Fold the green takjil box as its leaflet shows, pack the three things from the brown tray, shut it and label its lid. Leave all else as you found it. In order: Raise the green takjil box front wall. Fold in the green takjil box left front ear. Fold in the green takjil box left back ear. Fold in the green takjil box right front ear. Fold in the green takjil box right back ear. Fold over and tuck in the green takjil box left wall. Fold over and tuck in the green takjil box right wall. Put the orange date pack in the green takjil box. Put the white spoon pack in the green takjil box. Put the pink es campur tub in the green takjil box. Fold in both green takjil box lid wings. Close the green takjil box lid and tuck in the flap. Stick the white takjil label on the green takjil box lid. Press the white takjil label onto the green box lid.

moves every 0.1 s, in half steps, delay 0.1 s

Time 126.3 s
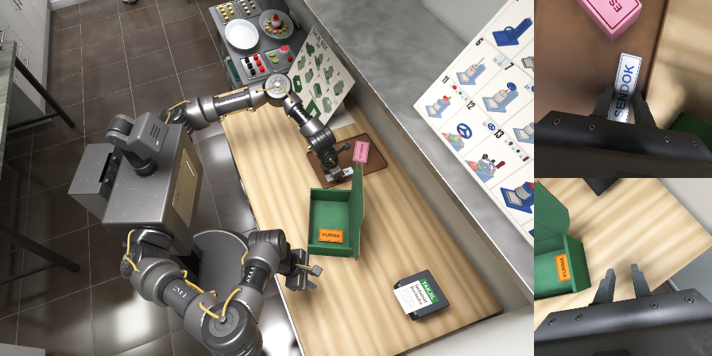C557 R514760318548588493486500401029e467673270 L550793436534593512532500405034e492701470

L500454500e493462503
L497440499500502500500
L487416500500510500500
L471398500498518501500
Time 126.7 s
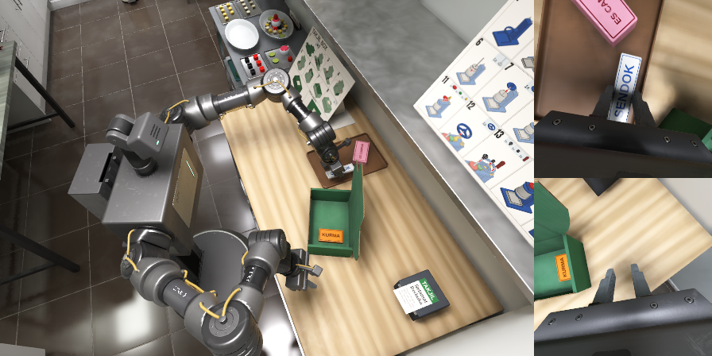C557 R514760318548588493486500401029e467673270 L550783436535593511531500405034e490692472

L444406489499524503500
L424430465499526503500
L439466422501528502500
L466490386501530502500e511484435
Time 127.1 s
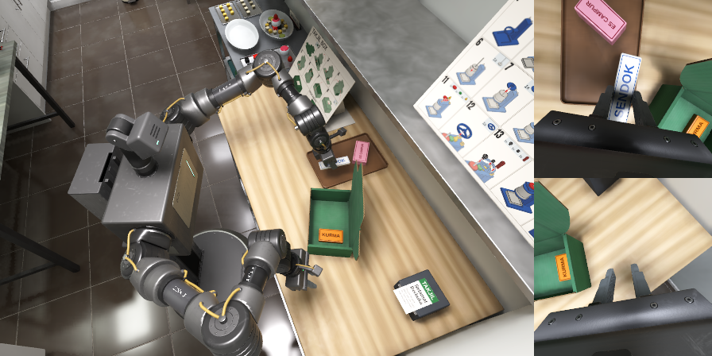C557 R514760319548588493486500401029e467673270 L538766432536593505515500401034e486682476

L486506361500530500500e520496407
L493508358500528500500e519502398
L495506361499524498500e515508396
L494504364499520498500e509510392
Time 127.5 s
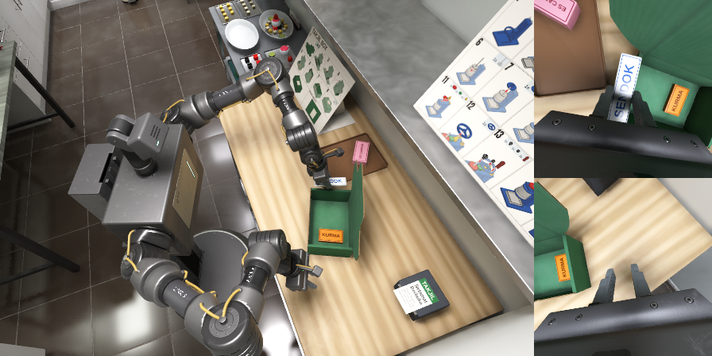C557 R514760318548588493486500401029e467673270 L535767405535594499495500400034e490682456

L494504366499512498500e503512384
L494506370e495514381
L494506384e488514391
L495504405
